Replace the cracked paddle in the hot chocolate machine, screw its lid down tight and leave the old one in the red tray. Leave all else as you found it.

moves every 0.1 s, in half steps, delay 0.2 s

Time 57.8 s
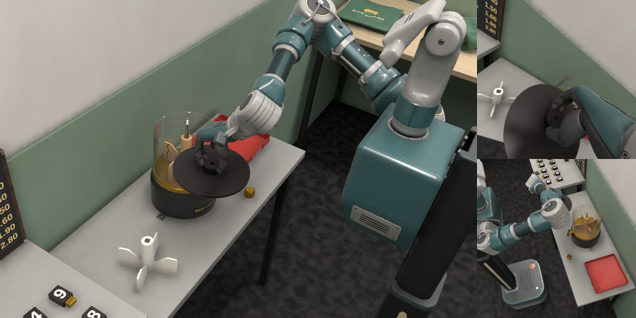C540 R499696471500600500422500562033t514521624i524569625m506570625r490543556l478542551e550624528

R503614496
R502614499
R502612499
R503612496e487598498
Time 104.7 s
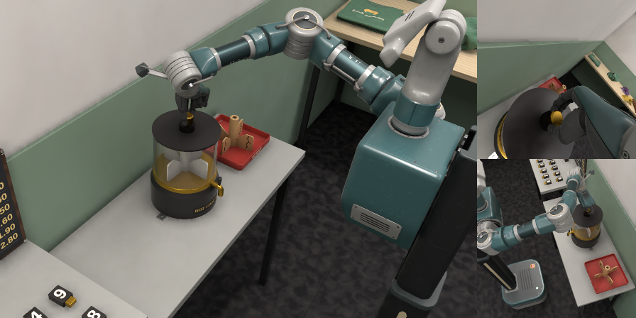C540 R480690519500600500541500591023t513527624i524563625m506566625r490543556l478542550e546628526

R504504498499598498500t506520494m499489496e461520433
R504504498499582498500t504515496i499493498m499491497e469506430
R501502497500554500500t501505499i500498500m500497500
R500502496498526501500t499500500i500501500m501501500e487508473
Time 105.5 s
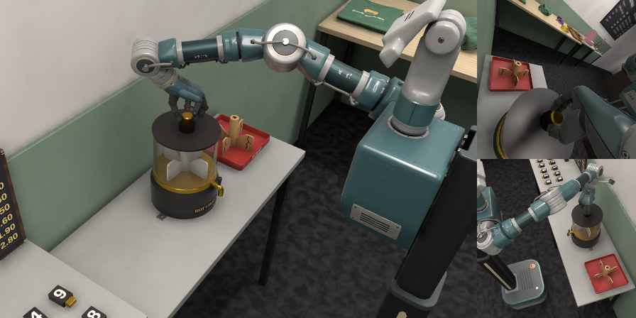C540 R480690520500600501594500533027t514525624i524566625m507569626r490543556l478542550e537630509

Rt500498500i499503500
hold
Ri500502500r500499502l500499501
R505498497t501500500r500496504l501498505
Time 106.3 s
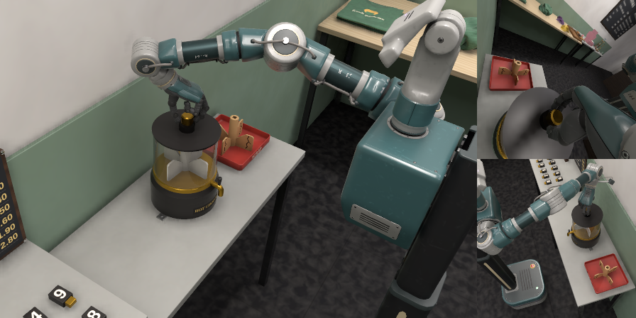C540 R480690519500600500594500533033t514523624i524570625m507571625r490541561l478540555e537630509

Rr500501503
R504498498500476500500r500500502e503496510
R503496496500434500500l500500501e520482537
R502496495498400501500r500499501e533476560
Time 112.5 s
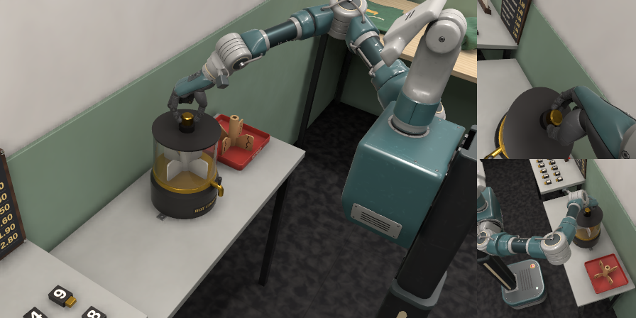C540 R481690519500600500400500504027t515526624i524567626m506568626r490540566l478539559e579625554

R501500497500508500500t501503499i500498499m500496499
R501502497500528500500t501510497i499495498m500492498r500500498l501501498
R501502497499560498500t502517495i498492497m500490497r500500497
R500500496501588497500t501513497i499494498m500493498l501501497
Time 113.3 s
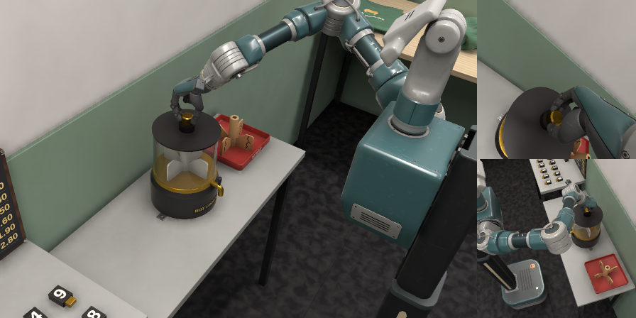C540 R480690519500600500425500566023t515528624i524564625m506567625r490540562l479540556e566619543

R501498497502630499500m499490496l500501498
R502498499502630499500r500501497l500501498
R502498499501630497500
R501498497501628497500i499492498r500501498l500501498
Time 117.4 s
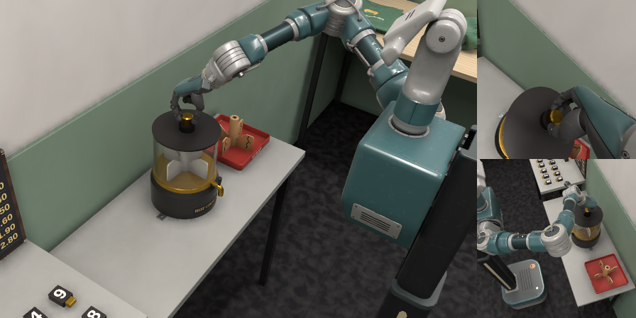C540 R481690519500600499418500558024t514528624i524567625m506567625r491540561l479540555e569620545

R499498498504630498500r499501497l500501498
R500498500502630499500t504520494l500501498
R500498500502632499500
R500498500501632497500r500501499l500501499
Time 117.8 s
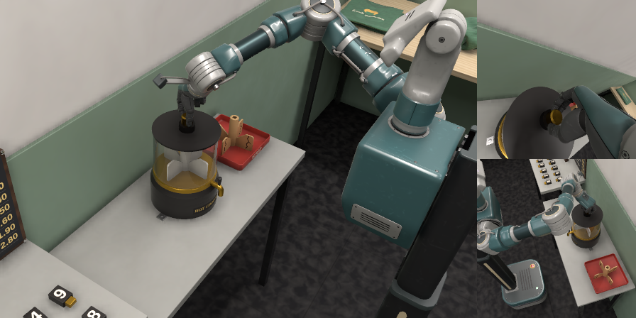C540 R480690519499600500493500600023t514528624i524566625m506567625r490541558l479540553e552621530

R500498500501624497500
R503498501501608497500e454540436
R504500500501596497500i498491498r500501499l500501499e463516429
R503498501502574499500t502511497i499496499m500495498e473502435
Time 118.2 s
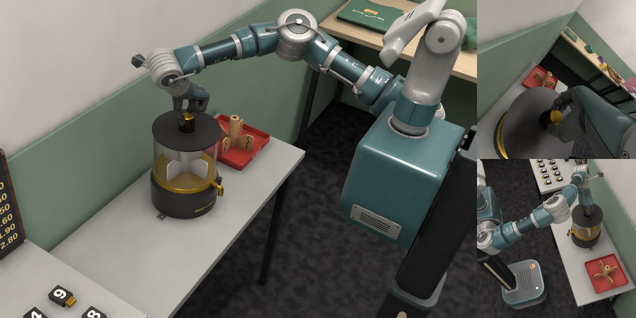C540 R480690519500600500572500570023t514528624i524566625m506567625r490542557l478541552e541630518

R502496499501542502500t499500500i500501500m500501500r500499500l500499500
R503498501500516500500t499499500m500501500r500499501l500499501
Rt500498500i500501500m500501500
Rt501499500i500502500m500502500
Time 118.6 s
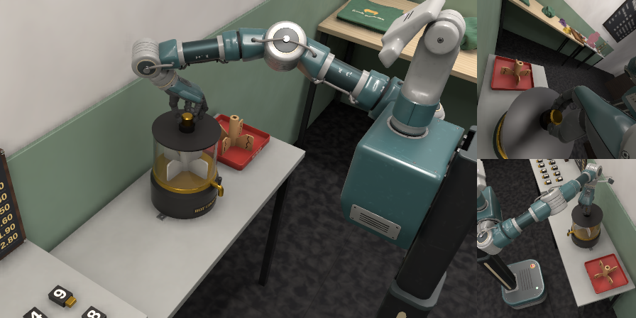C540 R480690519500600500594500534026t514527624i524568625m506568625r490542556l478541551e538630510

Rt501498500i500503500m500503500
Ri500501500
R503500496500492500500t501498500m500501500
R503500496500456500500t501498500r500500501l501500501e514484517
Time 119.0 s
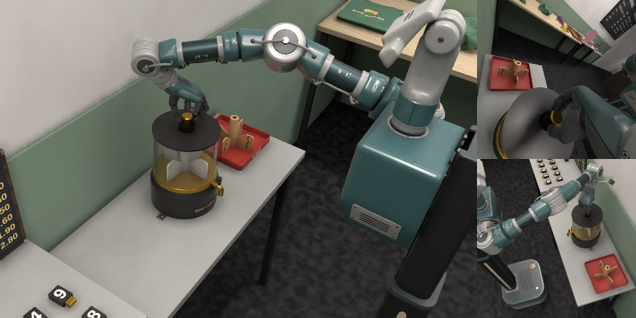C540 R481690519500600500594500533031t514524625i524570625m506571625r490541557l478541552e537631510

R504500495498416501500i500501500r500499504l501499504e527478549
R503496494499390503500e538470566
R502496495499386503500l500500503
R500498496498386501500r500501504l500500503
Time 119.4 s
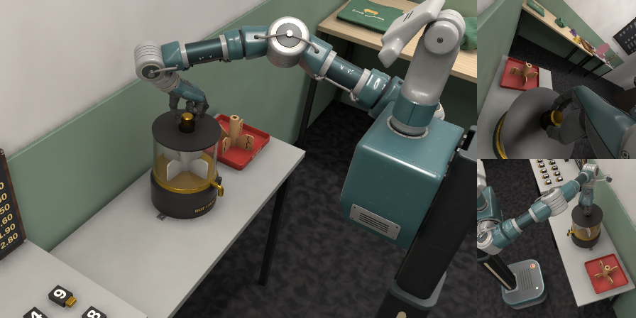C540 R481691519501600500575500566033t514523625i524570625m506571625r490541560l478540554e542626518

R502500495498386501500l500500502e552470563
R502498495498386501500r500501503
R503498496498386501500r500500502l500500501
R503500496498388501500
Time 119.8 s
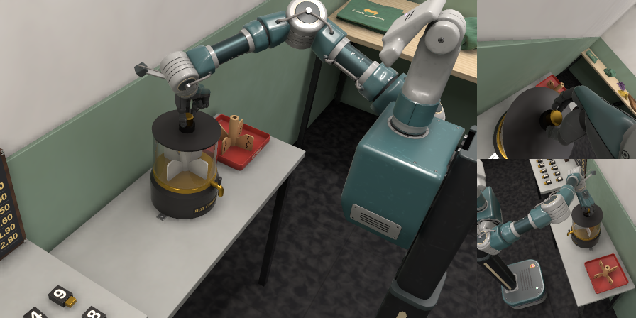C540 R480690519500600500505500600033t514522625i524571625m506571625r490541564l478540558e553619530

R504500495498388501500r500499501
R504500495498386501500l501499501
R504500498498388501500e576522568
R502502499498394501500
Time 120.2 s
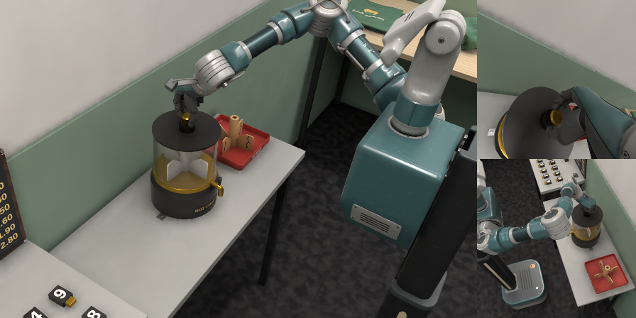C540 R481690518500600500433500574033t514522625i524571625m506571625r490541566l478540558e568619544

R502500499498404501500
R500500500498428501500t501506500i500497501m500495500
hold
R501500497498494501500t500506500i500496500m500495500
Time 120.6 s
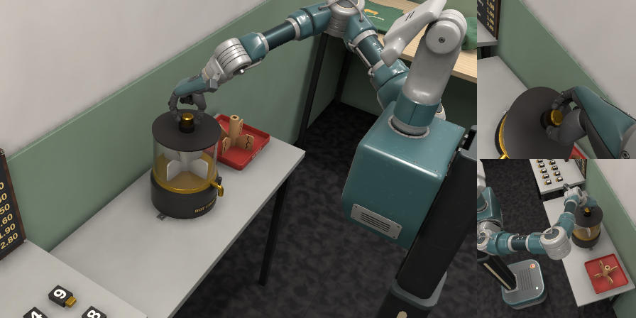C540 R481690519500600501401500513033t514522625i524571625m506571625r490540566l479539559e579625553

R503500496500506500500t500501500i500494500m501500500
R503500496500508500500i500494500
R501500497500508500500t501503499i500499499m500498499
R501500497500526500500t501510497i499497498m500493498r500500499l500500499
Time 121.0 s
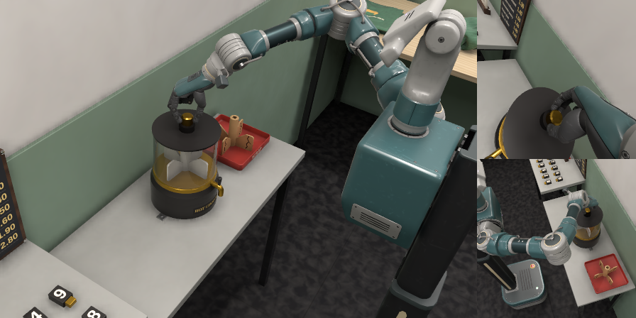C540 R481690519500600500400500506026t515527625i524566626m506569626r490540566l479539559e579625554

R501500497501560497500t502517496i499494498m499490497r500500497l500500497
R500500496502590499500t502518495i498492498m499490497
R498500496504610498500i498491498m499489496r500500497
R498500496502622499500t502518494r500500497l501501498
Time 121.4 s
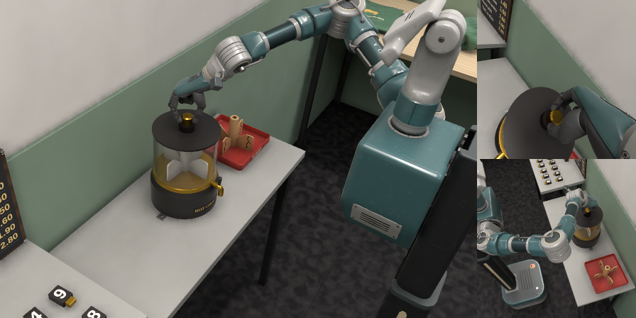C540 R481690519500600500406500533023t515529624i524566625m506568626r490540564l479539557e574621549

R499500498502628499500t502519494i499490497m500489496l501501498
R499498498502630499500r500500497l501501498
R500498500504630498500t501519494i499491497r500500497l500500498
R500498500504630498500
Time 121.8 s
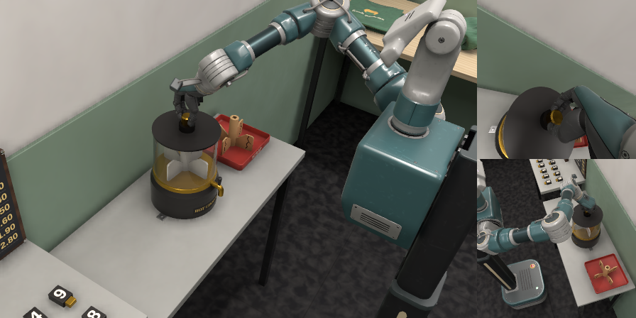C540 R480690519499600500461500592022t515529624i524565625m506567625r491540561l479540555e558619536

R502498499502630499500t501520494r499501498l500500498
R502498499502628499500
R503498501502616499500
R504500500501602497500r500501499l500501499e460530435
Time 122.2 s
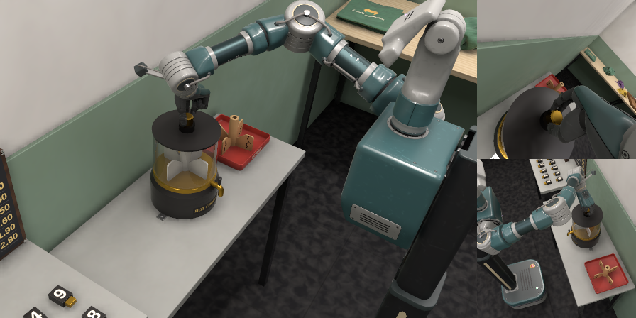C540 R480690519500600500548500588022t515529624i524565625m506567625r490541558l479540552e544627522

R504500500502586499500t501514496i499494498m500492497e469506430
R504498498503556501500t500504499i500499500m500498500l501500500e479496445
R504498498501524502500t500499500i500501500m500501500r500499501l500499501
Ri500501500m500501500
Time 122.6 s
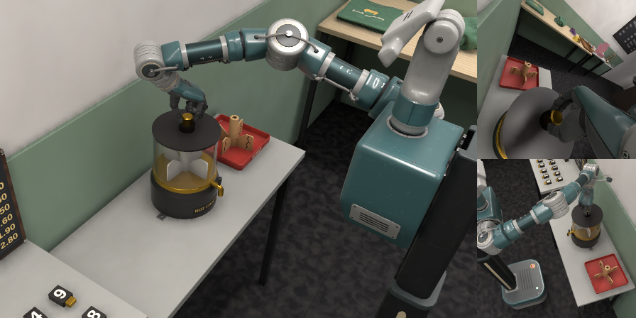C540 R480690519500600500593500538023t515529624i524565625m506568625r490542557l478541551e538630511

Rt500498500i500502500m500502500
Rt500498500i500503500m500502500
Rt500497500i500503500m500503500
Rm500501500
Rt500498500r500500503l501499502
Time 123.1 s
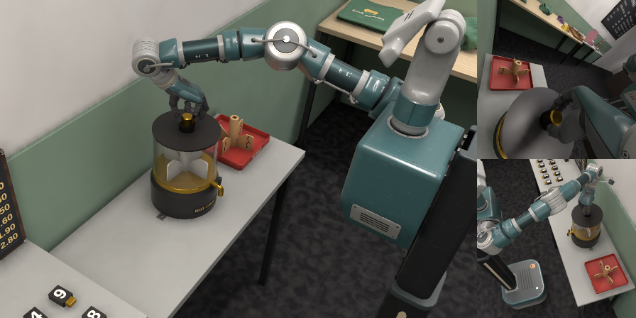C540 R481690519500600500594500533031t514524624i524569625m506571626r490540558l478540552e538630510

R504500498500474500500i499501500r500500504l501498503e503496510
R503500496500430500500r500499504l501499505e518486538
R503498496498398501500t501499500m500500499r500500502e533478560
R502496495498386501500i500501500r500500502l500500503
R502498495498386501500r500500502e545462557
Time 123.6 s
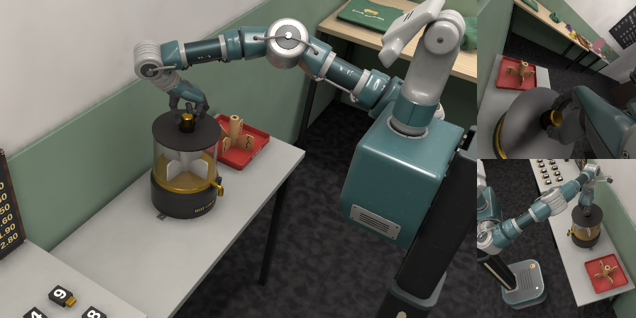C540 R481691519500600500580500560032t514523624i524570625m506571626r490540562l479539556e541627517

R502498495499386503500r500500502l500500502
R502498495498388501500r500500502
R503500496498388501500
R503500496498386501500r500500501
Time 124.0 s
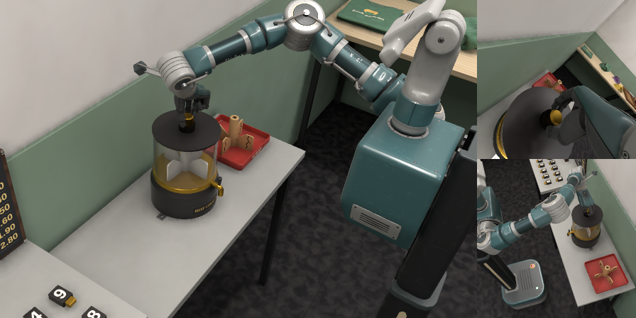C540 R480690519500600500513500599034t515522624i524571625m506571625r490540564l479539559e552619529

R503500496498386501500
R503500496498386501500
R503500496498386501500
R504500498498392501500
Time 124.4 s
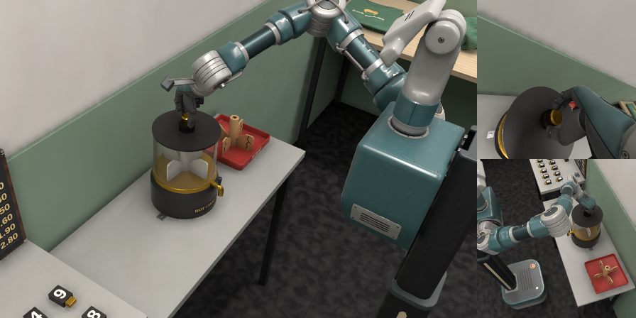C540 R481690519500600500439500579034t515522624i524571625m506571625r490540566l479539560e567618543

R503500501498400501500
R503500501498416501500t500504500i500497500m500497500
R500500500496452502500t500505500i500496500m500496500
Rt500505500i500496500m500496500
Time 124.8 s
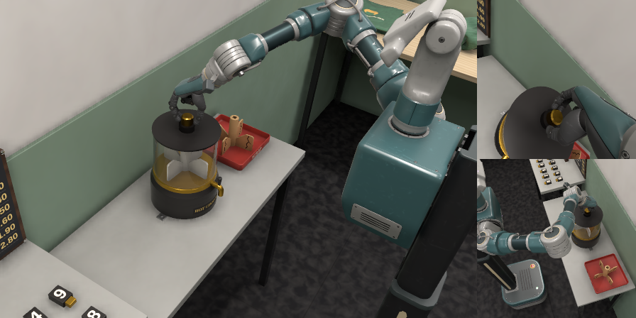C540 R481690519500600501402500518034t515522624i524571625m506571625r490540566l479539560e578624553

R500500496500502500500t500505500i500496500m500501500
R500500496500506500500t500499500i500495500m500501500
R501500497500508500500t500504499i500499500m500498500
R501500497500516500500t501512497i499496499m500494499r500501498l500501498
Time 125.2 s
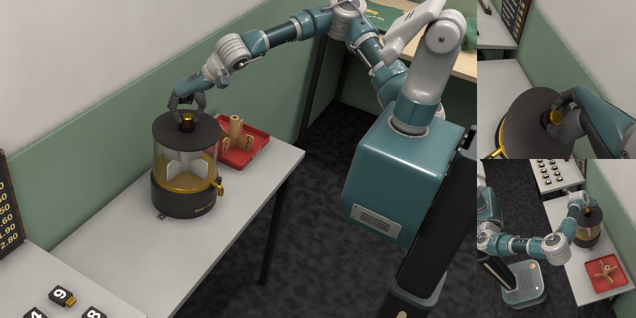C540 R481690519500600500400500505027t515526625i524567625m506569625r490540566l479539560e579625554

R501500497502548499500r500500497l501500497
R500500496502578499500t502510498l501501497
R498500496502602499500t502512497i499495498m500494498r500500497l501501497
R498500496502618499500t502513496i499494498r500500497
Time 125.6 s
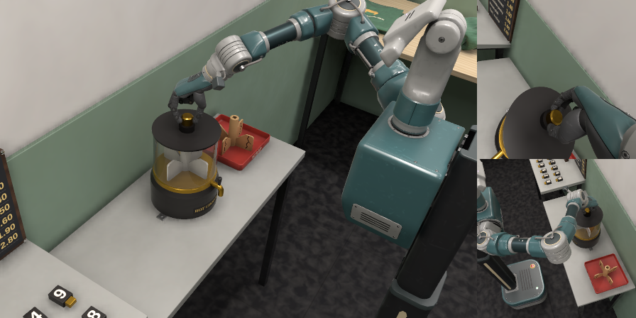C540 R481690519500600500404500527025t514528624i524567625m506568625r490540563l479539557e575622551

R499500498504628498500t503515495i499493498m499492497l500500498
R499498498504630498500t503517495m499492497r500500497l500500498
R499498498502630499500t503519494i499492498m499491497l500500498
R500498500502630499500r500501497l500501498
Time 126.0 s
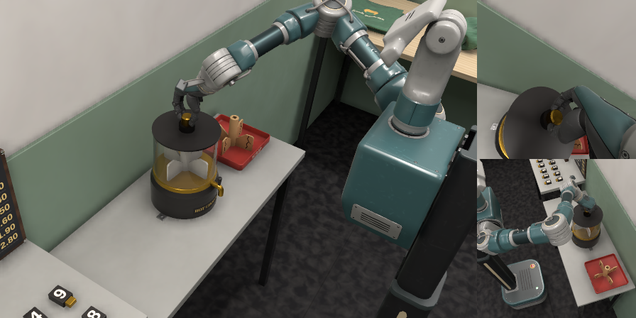C540 R480690519500600500453500588024t515528624i524566625m506568625r490540560l479540555e559620537

R500498500501630497500t503519494i499492498m500491497l500501498
R500498500501630497500
R503498501502622499500r499501499l500501499
R504498500502608499500e457534437
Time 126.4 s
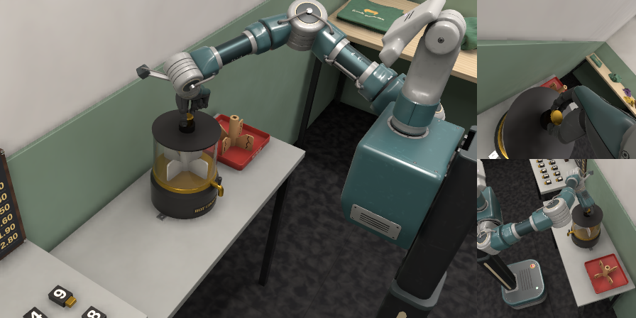C540 R480690519500600500540500592023t515528624i524566625m506567625r491541557l479541552e545627523

R507500501501596497500t502517495e464508426
R504498500502568499500t501508498i499497499m500496499e474500436
R504496498501536502500t499500500i500501500m500501500r501499500l500499500
R504498498t500499500i500502500m500502500
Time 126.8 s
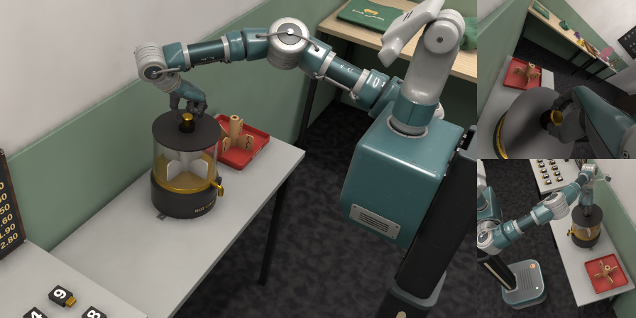C540 R480691519501600500591500541023t515528624i524565625m506567625r490542557l478542551e538630511

R504498498500502500500t500499500i500502500m500502500
Rt500499500i500502500m500503500
Rt500499500i500502500m500502500
R502500499
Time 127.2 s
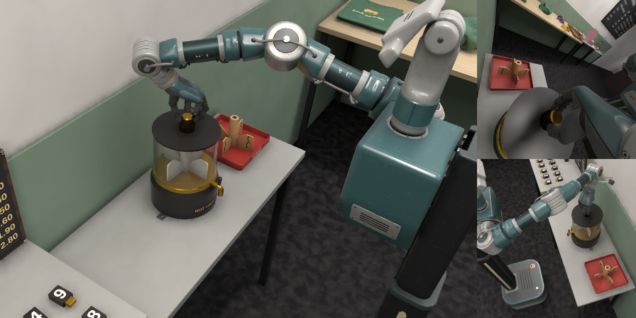C540 R481690519500600500594500533028t515525624i524568625m506569625r491541557l478541551e537630510

Ri500501500
Rt500499500r500500501l501500501
R504500498500486500500i500501500r500500504l501499503
R503502496500448500500t500498500i500501500r500499504e514486526
R504500495498410501500i500501500r499500506l500499506e528480555
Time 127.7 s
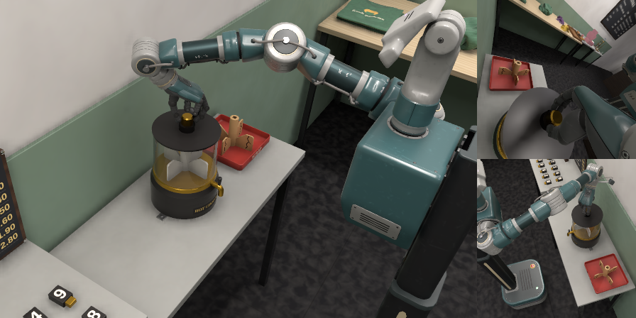C540 R481690519500600500594500533031t515524624i524569625m506571625r491541557l478541552e538630510

R502496495498390501500e539472563
R500496496499386503500r499501503
R502498495499386503500r500500502l500500502e549464560
R502500495498386501500r500500502
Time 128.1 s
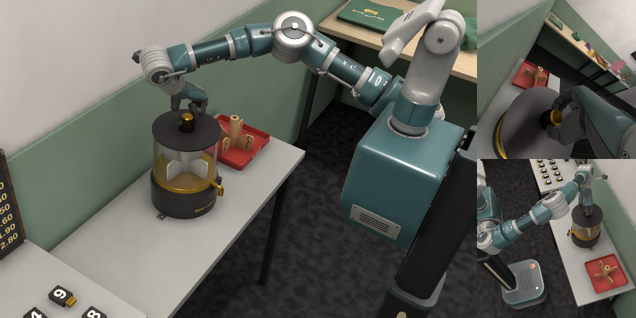C540 R481690519500600500558500582033t515523624i524570625m506571625r490540564l478539558e545624521

R503500496498386501500
R503500496500386500500
R504498495498386501500
R504498495498386501500
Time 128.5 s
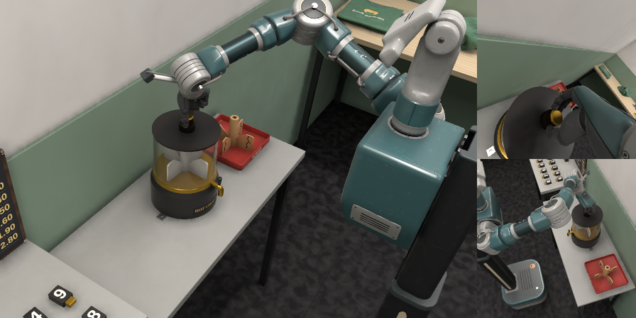C540 R480690519500600500482500598033t515523624i524570625m506571625r490540566l478539559e557618534

R503500496498386501500
R503502496498390501500
R502500499498398501500e561530553
R503500501498406501500m500499500
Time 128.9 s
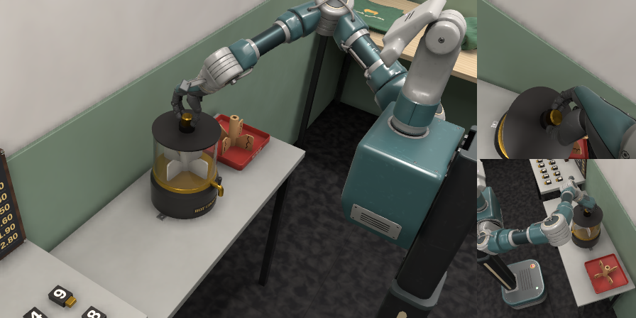C540 R481690519500600500417500556033t515523624i524570625m506571625r490540566l478539559e573621548

R500500500498436501500t500504500i500496500m500495500
Rm500498500
R501500497498498501500t500504500i500496500m500501500
R503500496500506500500t500504500i500501500
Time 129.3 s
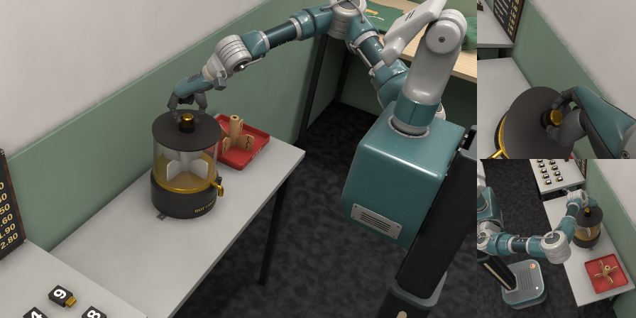C540 R481690519500600501400500505029t515525624i524569625m506569626r490540566l478539559e579625554

R503500496500508500500i499499500m500496499
R501500497500508500500t501508498i499495499m500493498r500500497l501500498
R499500498500532500500t501506498
R501500497501568497500t501508498r500500497l501500497
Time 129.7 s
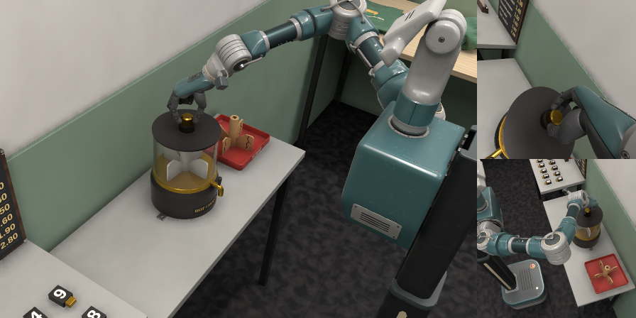C540 R481690519500600500400500508026t515527624i524568625m506570625r490540566l478539559e579625554

R500500496501596497500t501510497i499494498m500494498r500500497
R498500496504612498500t501511497m500493498l501500498
R498498496504622498500t502513496i499493498m499492497r500500497l500500498
R499498498504630498500t502515496m499492498l500500498
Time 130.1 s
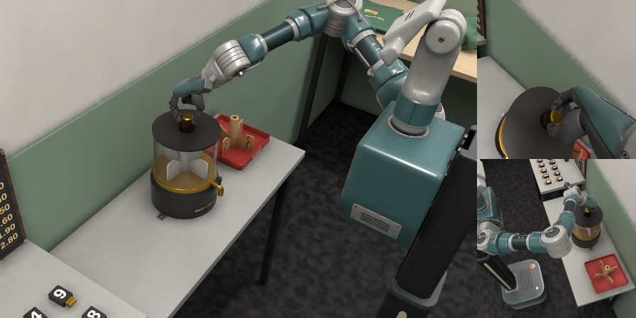C540 R481690519500600499415501553024t515528624i524566625m507569625r490540562l479539556e570620546

R499498498502630499500t502517495i499492498m499491497r500501497l500500498
R502498499504630498500l500501498
R502498499504630498500t502518495i498492498m500490497r500501498l500501498
R502498499502630499500m500491497r500501498l500501498
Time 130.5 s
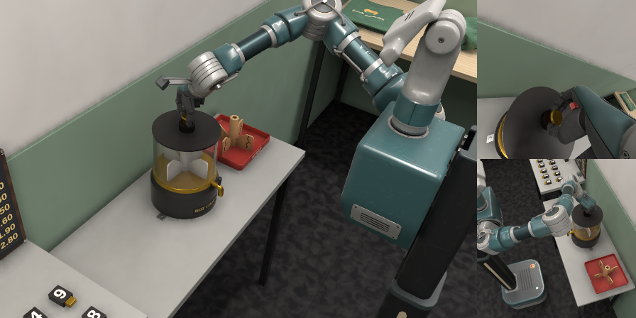C540 R480691519500600499487500599023t515528624i524566625m506568625r490541559l479540554e553621531

R502496499502626499500
R502498499502614499500e451546436
R504500500501600497500t501518495i499491498r499501499l500501499e461524433
R504498500502580499500t500511497i500495499m500494498r500501500e471506434
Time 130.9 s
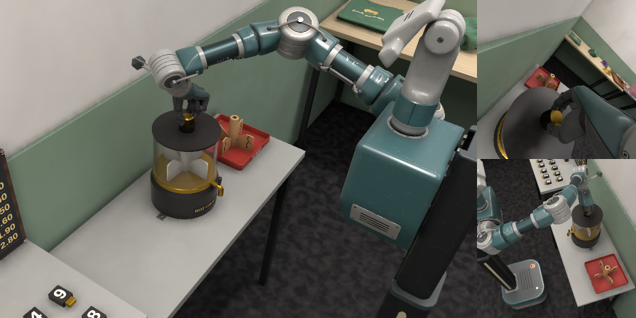C540 R480691519500600500568500573023t516528624i523566625m506568625r490542557l478541552e541630519

R502498499503548501500t500502500i500499500m500499500r500500501l500500501
R502498499501520502500t500499500i500501500m500501500r500499501l500499501e488506477
Rt501498500i499502500m500501500
Rt501498500i499502500m500502500
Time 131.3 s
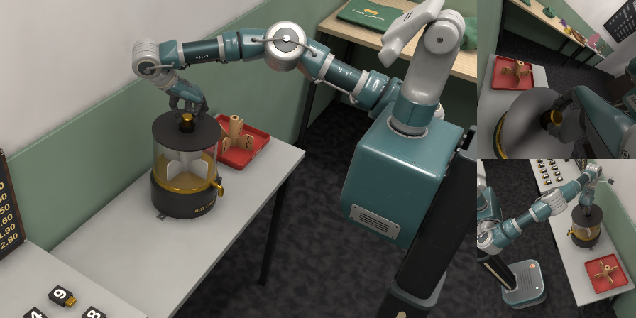C540 R480691519500600501594500534025t515528624i524567625m506569626r490542557l478541552e537630510

Ri500503500m500502500
Rt500499500
R504500498500496500500t500498500i500501500r500500501l501500501
R505500497500462500500r500500503l501498503e510492522
R504500495500418500500i500501500r500499504l501499505e523486551
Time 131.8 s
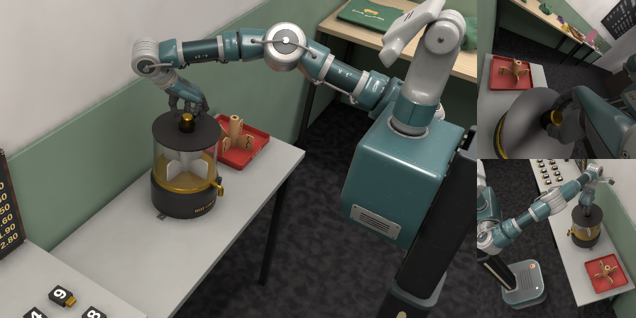C540 R480691519500600500594500533030t516525624i524570625m506571626r490541557l478541552e537630510

R502496495498386501500t499499500e537472564
R500496496499378503500r500498503l500500503
R502498495499378503500r500499503e551460563
R502500495498378501500t500499500r500500502l500500502
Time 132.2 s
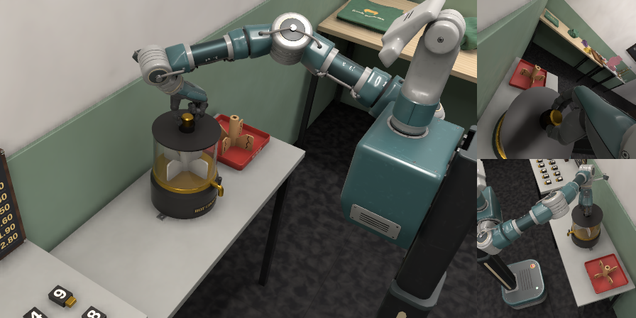C540 R480691519500600500561500579032t515523624i524571625m506571626r490540561l478539557e545624521

R502500495498378501500r500500502
R503500496498378501500r500500502
R504500495498378501500r500500502l501500501
R504500495498380501500r500501501
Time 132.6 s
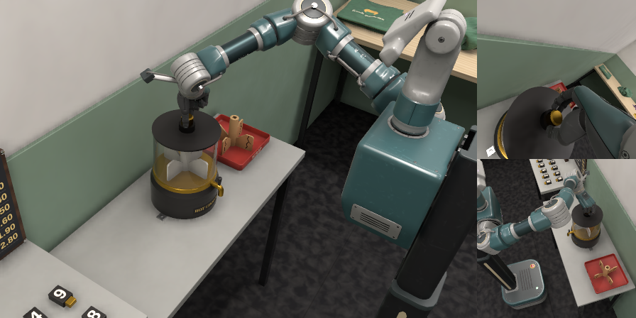C540 R480691519500600500480500598033t515523624i524571625m506571626r490539564l478539559e558618535

R503500496498382501500r500501501
R504500498498386501500m501499499
R502500499498416501500t500504500i500495500m501494499
Rm500495500
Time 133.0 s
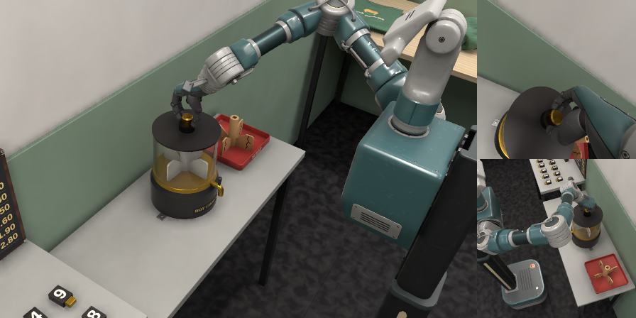C540 R481690519500600500414500551033t515523624i524571625m506571626r490540566l479539560e574621549

R499500498498496501500t500504500i500495500m500501500e503500501
R500500496500506500500t500504500i500501500m500502500
R503500496500506500500t500501500i500499500m500498500
Rt501511497i499494498m500492498r500500498l500500499
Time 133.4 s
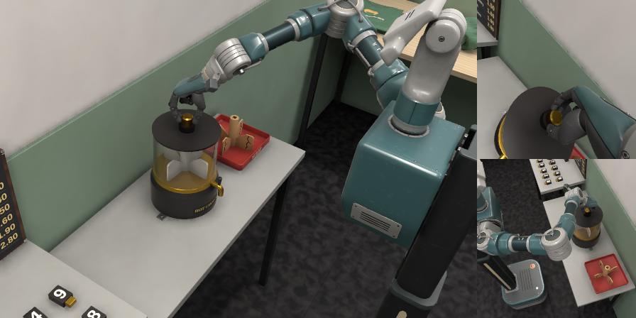C540 R481690519500600500404500528027t515526624i524567625m506569625r490540566l479539560e576622551

Rt502515496i499491498m500489497r500500497l500500497
Rt502516495i499491498
Rt502519494i499491498m499489496r500500497l501500497
Rt502523492i498490497m499487495r500500497l501501498
Rl501501498
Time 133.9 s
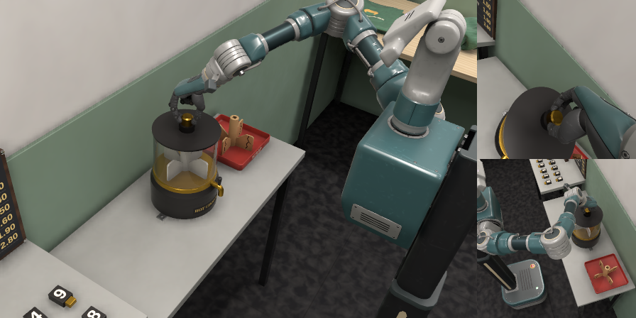C540 R481691519500600500404500529022t515529624i524565625m507568625r490540563l479539557e576622551

R502498499500502500500t502524492i498488496m499486495r500500497l500500498
R502498499500506500500t502525491m499485495l500500498
R501498497502518499500t502528489i498486496m499483494r500501497l500500498
R501498497502534499500t503532487i498484495m499482493l500501498
